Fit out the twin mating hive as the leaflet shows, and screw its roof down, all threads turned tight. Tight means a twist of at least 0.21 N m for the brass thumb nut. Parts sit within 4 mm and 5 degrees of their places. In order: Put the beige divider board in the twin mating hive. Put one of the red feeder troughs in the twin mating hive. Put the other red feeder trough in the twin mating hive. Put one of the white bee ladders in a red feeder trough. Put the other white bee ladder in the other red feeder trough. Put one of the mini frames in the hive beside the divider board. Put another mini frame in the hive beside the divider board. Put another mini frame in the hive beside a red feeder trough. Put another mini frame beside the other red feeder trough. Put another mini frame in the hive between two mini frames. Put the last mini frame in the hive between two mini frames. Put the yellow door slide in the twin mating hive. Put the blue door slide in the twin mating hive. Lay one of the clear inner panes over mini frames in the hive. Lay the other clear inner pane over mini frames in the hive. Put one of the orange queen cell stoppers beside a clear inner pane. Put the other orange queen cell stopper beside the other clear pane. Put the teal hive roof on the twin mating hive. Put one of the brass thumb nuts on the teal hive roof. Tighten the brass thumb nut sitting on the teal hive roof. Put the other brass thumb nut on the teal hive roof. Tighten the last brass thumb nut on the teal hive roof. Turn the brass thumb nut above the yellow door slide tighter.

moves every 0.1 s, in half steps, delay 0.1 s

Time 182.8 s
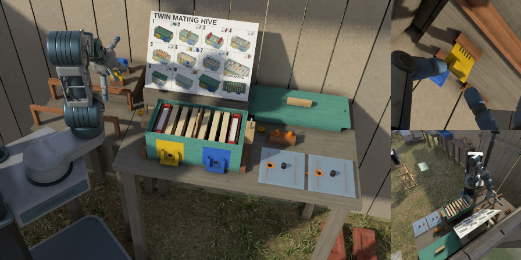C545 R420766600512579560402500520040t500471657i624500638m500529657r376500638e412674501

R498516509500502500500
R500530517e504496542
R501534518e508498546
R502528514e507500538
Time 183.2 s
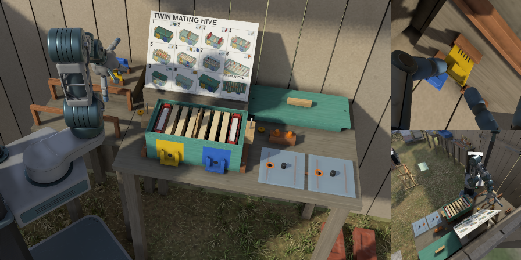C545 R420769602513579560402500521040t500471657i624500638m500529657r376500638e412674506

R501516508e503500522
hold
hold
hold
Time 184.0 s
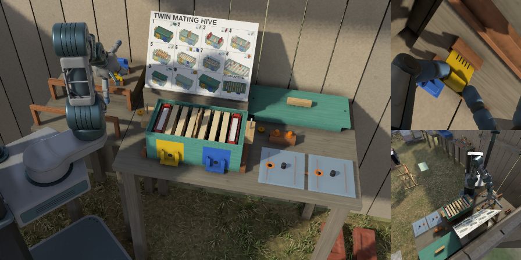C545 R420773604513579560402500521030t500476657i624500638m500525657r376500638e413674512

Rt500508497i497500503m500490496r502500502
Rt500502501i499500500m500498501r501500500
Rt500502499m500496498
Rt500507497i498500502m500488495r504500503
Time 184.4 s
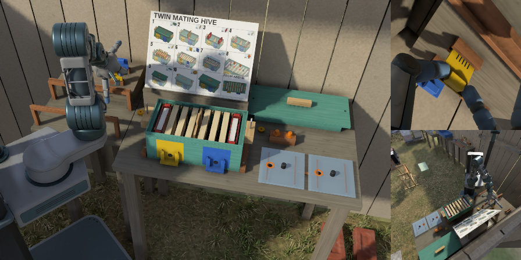C545 R420773604513579560402500521030t500476657i623500639m500525657r377500639e413674512

Rt500512494i494500505m500480490r505500505
Rt500513494i493500506m500480490r506500505
R500492500i493500505r507500505
R500478500i493500505r507500505
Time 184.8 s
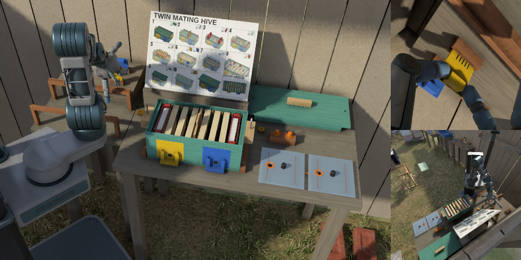C545 R420773604513579560402500521029t500476657i619500643m500524657r381500643e413674512

R500466500i493500505r507500505e513500475
R500464500i493500505r507500505e518500476
R501474498i493500505r507500505e511500481
R500486500i493500504r507500504e504500491
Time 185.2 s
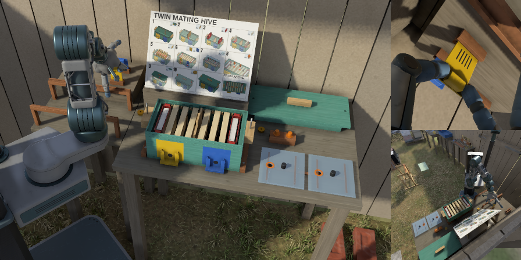C545 R420767604513579560402500521029t500476657i610500649m500524657r390500649e415673507

Ri495500503r508500504
R500500500
Ri496500502r506500503
R504490491
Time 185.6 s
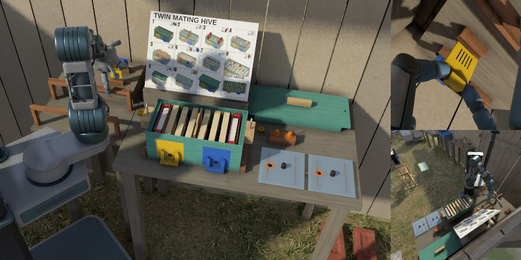C545 R420766604513579560402500521029t500476657i605500652m500524657r398500654e416673506

R516472475
R529454454i496500502
R536440437i496500502
R543436425
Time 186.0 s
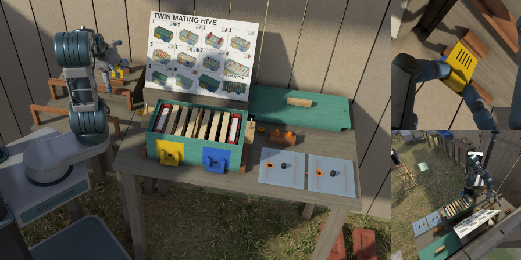C545 R423760599513579560402500521029t500476657i602500654m500524657r402500656e417674497

R549440417
R551448413497498500500
R552452412
R553454410
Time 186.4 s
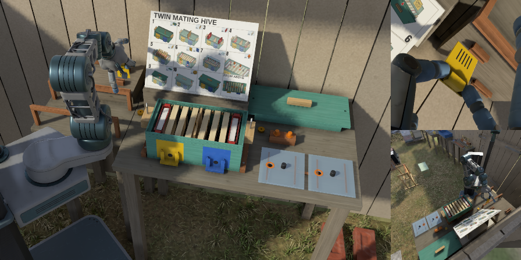C545 R433748582513579560402500521029t500476657i599500655m500524657r402500656e419677474

R552456409
R552458409
R553456410499498502500
R555458409
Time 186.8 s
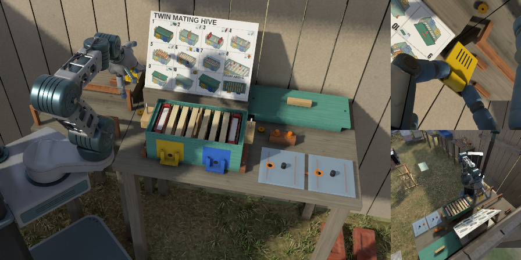C545 R444738563513579560402500520029t500476657i599500655m500524657r402500656e411681456

R556460407
R556472407497498500500
R557490405
R557512405
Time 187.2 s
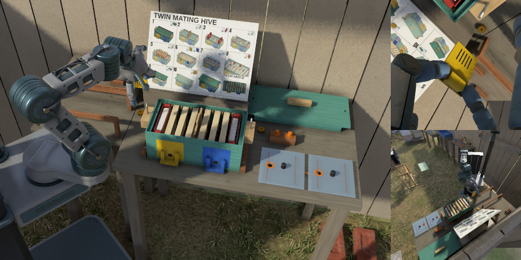C545 R455730543512580559402500519029t500476657i599500655m500524657r402500656e401678452

R554530406
R552542409499498502500
R552548412
R550556418
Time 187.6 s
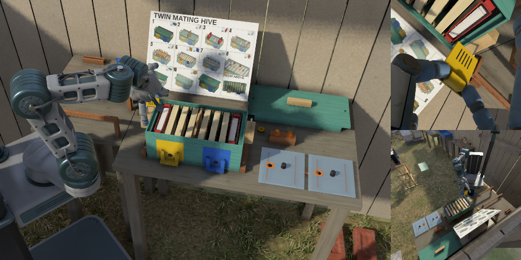C545 R466735523511580559402500518029t500476657i599500655m500524657r402500656e400675454

R544568426497500500500
R535580439
R526590455
R517588473
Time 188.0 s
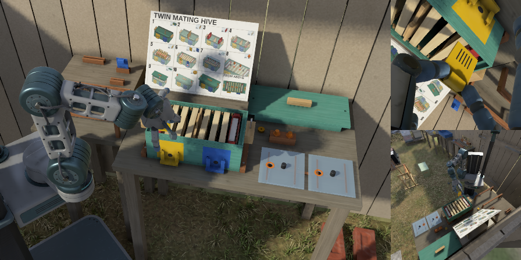C545 R476750507510581558402500517029t500476657i599500655m500524657r402500656e408673453

R513574492
R508560509
R506550522
R505536524
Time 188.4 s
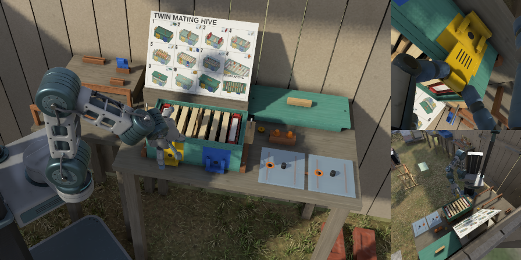C545 R479766504510581558402499517029t500476657i599500655m500524657r402500656e418674454

R504516515
R499502504
hold
hold
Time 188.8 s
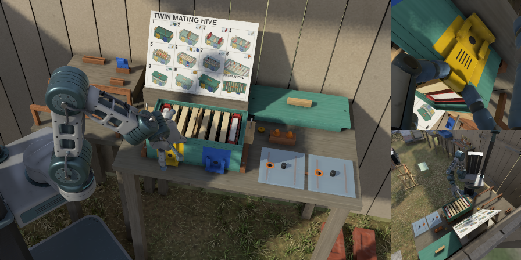C545 R479771507510581558402500518029t500476657i599500655m500524657r402500656e421674455

R501510506
R503518510
R501518508e516506495
R500514503
